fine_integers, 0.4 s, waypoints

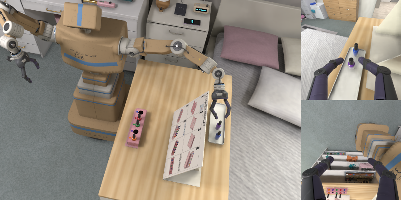R 371 -225 161, -2 26 -97, -100 -1 2, 89, tips 0 -53 146, 0 52 147. L 384 855 110, 75 26 -61, 33 -94 0, 37, tips 0 27 146, 0 -26 147. Base. Camera 1257 553 1404, -57 -6 -82, -19 98 5
37119,-22479,16126,-20992,20811,2913,8858,0,-5288,14602,0,5230,14711,38370,85505,10967,-26517,-4455,-13142,3711,0,2722,14573,0,-2649,14655,0,0,0

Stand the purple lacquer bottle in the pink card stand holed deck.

37105,-22519,16121,-20992,20808,2933,8850,0,-5276,14612,0,5262,14708,38567,85543,10567,-26492,-4450,-13183,3509,0,2524,14574,0,-2402,14652,-7,16,1
